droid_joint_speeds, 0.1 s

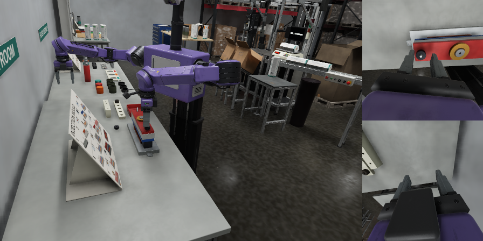R joints 151 101 42 101 -49 -132 -7, 399 -540 180, 0 0 -100, 86 -51 0, 66. L joints 114 46 68 126 -52 -91 -121, 385 123 150, 0 -1 -100, -70 -72 0, 42. Torso joints 782. Base. Camera 1070 808 635, -73 -52 -44, -61 79 8

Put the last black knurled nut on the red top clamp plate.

[0.00, 0.00, 0.00, 0.00, 0.00, 0.00, 0.00, 0.29, -0.04, -0.78, 0.13, -0.32, 0.08, 0.20, 0.54, 0.55, 0.001, 0.000, 0.000, 0.00]
